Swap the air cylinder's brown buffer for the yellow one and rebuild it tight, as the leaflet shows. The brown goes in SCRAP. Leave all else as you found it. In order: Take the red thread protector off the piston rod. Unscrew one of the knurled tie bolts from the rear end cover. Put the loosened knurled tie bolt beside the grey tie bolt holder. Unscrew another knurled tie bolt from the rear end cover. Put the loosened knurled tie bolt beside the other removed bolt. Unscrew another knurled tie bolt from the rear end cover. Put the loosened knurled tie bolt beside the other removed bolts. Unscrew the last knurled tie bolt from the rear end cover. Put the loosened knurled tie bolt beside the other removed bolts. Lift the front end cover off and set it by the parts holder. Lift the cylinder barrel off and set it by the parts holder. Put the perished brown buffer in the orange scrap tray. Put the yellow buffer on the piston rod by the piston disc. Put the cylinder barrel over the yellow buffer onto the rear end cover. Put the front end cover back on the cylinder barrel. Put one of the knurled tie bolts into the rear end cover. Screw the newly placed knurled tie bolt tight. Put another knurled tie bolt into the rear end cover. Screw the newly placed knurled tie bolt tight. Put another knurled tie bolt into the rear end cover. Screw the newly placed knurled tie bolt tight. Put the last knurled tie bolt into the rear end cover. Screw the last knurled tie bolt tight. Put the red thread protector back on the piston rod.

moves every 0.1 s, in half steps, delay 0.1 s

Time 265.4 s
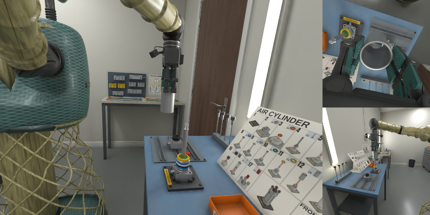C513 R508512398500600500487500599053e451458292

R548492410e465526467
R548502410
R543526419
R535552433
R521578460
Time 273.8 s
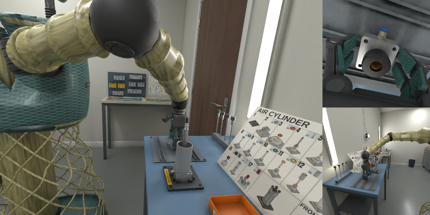C513 R523583422500600500487500599078e483480320

hold
R499500502500500500474
hold
hold
hold
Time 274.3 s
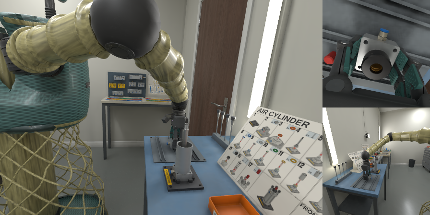C513 R523584422500600500487500599059e483480320

hold
hold
R500498500500500500490
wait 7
R500498500
hold
hold
hold
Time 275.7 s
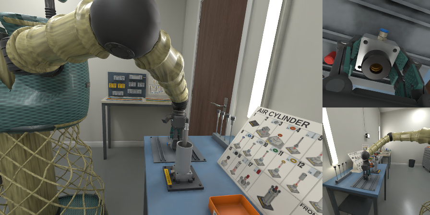C513 R523584422500600500487500599059e483480320

R499482502
R500462500
R500436497e487474487
R498416493e480470480
R498408473
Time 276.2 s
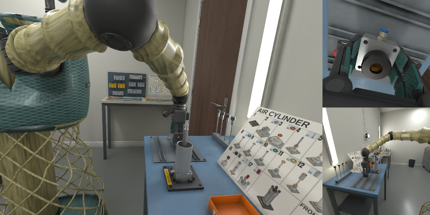C513 R523574422500600500488500599059e481477318

R501412447
R500420429
R500428419
R502430417
R502430417
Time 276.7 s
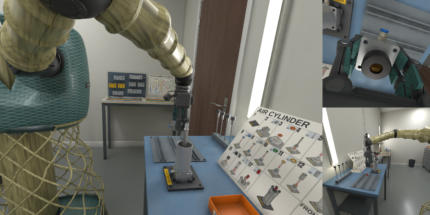C513 R523553405500600500487500599059e468469304

R502430417e436500442
R500428416
R500430416
R502432417
R502436420
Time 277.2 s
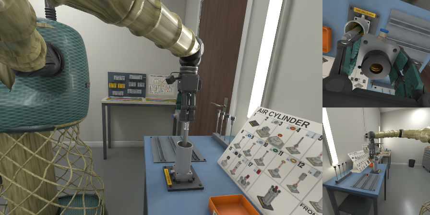C513 R523534382500600501487499599059e451468289

R500448426
R500482452
R500516477
R502528494
R502524501
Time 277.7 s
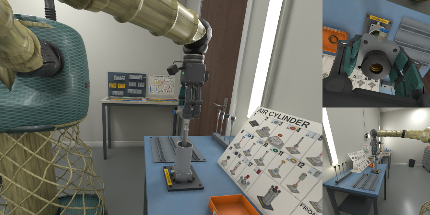C513 R523529368499600500487500599059e441470282

R499516502
R497514500
R499512502
R499510502
R499508502
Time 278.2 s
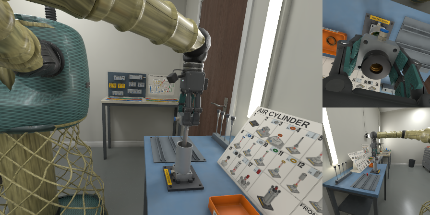C513 R524534368500600500487500599059e441471282

R499506502
R499502502
hold
hold
R499512502
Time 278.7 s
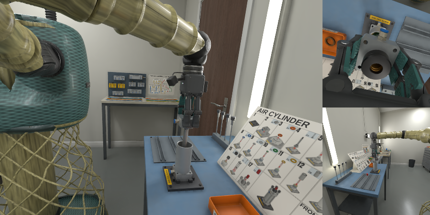C513 R524536368500600500487500599059e441472282

R499530504
R499544504
R499550502
R497548500e504518501
R499542502e504518501
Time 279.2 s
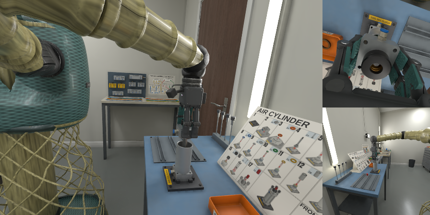C513 R524547368499600500487500599059e442474282

R499528502
R499516502
R498510503
R498508503
R499504502
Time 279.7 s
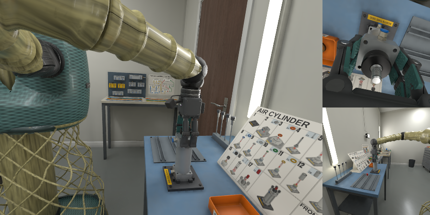C513 R523554368500600500487500599059e443477282

hold
hold
R499500502500500500518
hold
hold
hold
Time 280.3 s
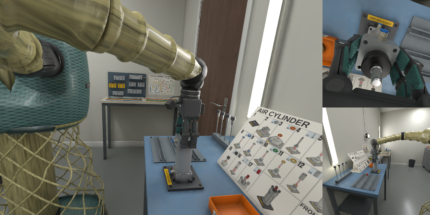C513 R523555368500600500487500599073e443477282

R500488500
R500470500
R499442502
R499416502
R505402507500502500500
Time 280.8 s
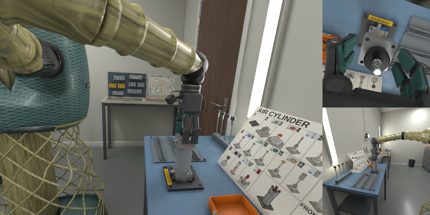C513 R523548368500600500487500599077e442475282

R516404515500510500500
R536428531500524500494e538468530
R562468554499540502500e567468550
R579498568499552502491e582470564
R585506572498556499500
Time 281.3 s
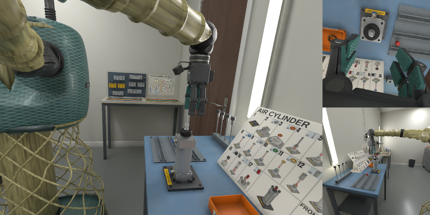C513 R531528375500600500505500600071e449466288

R584506571498554499496
R582504570501554498500
R582504570501556498495
R584506568500556497500
R584506571500554497495
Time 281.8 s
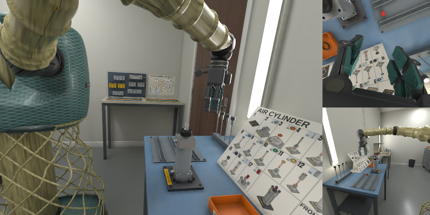C513 R557529395499600500559501581056e474459314

R584506571500556497500
R582506570500556497496
R584506568500556497500
R584506568501554498495
R582506567501554498500
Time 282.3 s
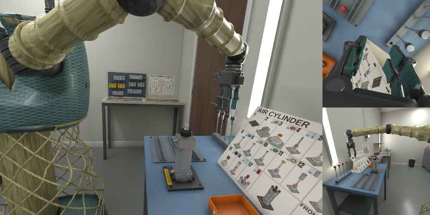C513 R577530412499600500590501545046e488457336

R566516555500544497500
R540532534500526497500
R517534514500512497500
R506522499
R501510498
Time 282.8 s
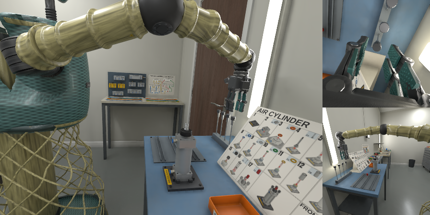C513 R592536424500600500599500513041e497462355

R499506502
R498504503500500500500
hold
hold
hold
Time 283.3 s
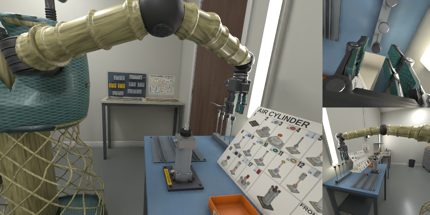C513 R592537424500600500599500513041e497462355

hold
R500510500500500500492
R500522500500500500491
R500530500
R500528500
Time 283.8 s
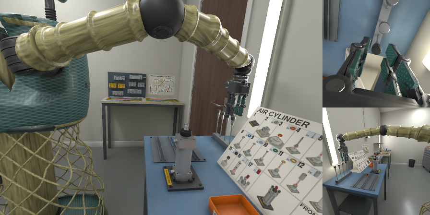C513 R592541424500600500599500513032e497463354

R500520500
R499512502
hold
hold
R500498500500500500477
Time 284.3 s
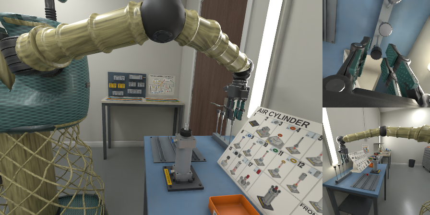C513 R592545424500600500599500513032e498466355

hold
hold
hold
hold
R504488501
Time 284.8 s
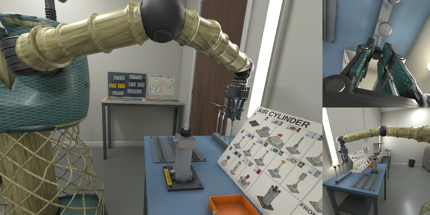C513 R592545424500600500599500513017e498466355

R512474501
R509452502
R499436502
R471438498
R445456495
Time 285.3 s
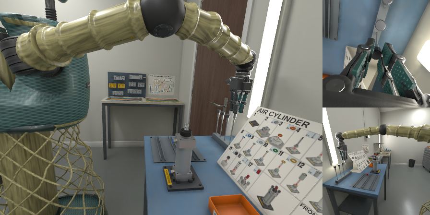C513 R593534424500600500599500513017e497462356

R445476492
R461490495
R481498498
R494498501
hold
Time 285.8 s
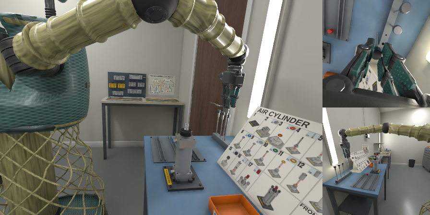C513 R583530423500600500599500513017e492456347

hold
hold
hold
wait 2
R489490491498494499500
R478480480498486499500
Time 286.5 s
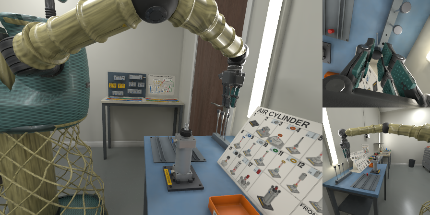C513 R583529423500600500599500514017e492456346

R465468467500476500500
R455460460500470500500e469492440
R450458453500466500500
R449456452499466502500
R447454451499464502500
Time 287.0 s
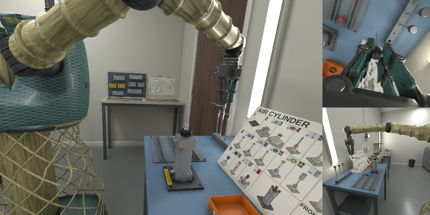C513 R573521414501600500593499536017e485453333

R446454452499464502500
R446454452499464502500
R447454451499464502500
R447454451499464502500
R447454451499464502500
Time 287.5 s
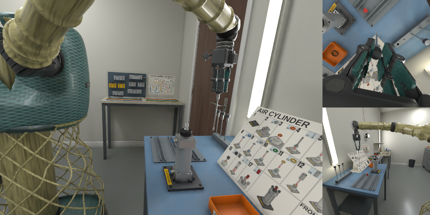C513 R559509400501600499576500565017e473450317

R448454454499464502500
R448454454499464502500
R447454451499464502500
R447454451499464502500
R446454449499464502500
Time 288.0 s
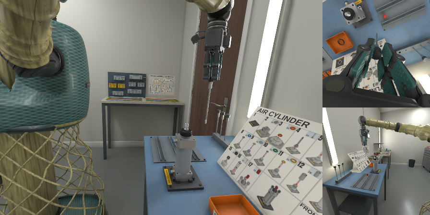C513 R543496385502600499547500588017e457450300

R444456448499464502500
R436464442499472502500
R428474436499480502500
R426490432499488502500
R434508438
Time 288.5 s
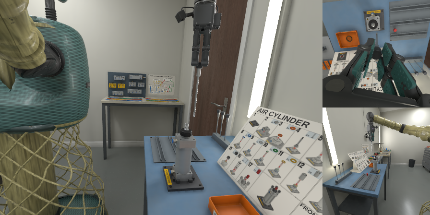C513 R526487369502600499522500597017e440456285

R459528462
R484536488
R497530500
R500514503e501510498
R499504502e503510500
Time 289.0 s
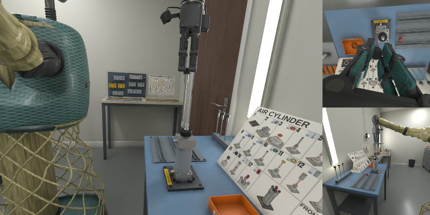C513 R518494362501600499521501598017e435462281

R498504499
R500502500
hold
hold
hold
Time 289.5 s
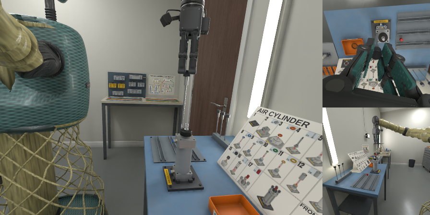C513 R518495362501600499522501598017e435463280

R499516502
R500534503
R500536503
R499530502
R499524502
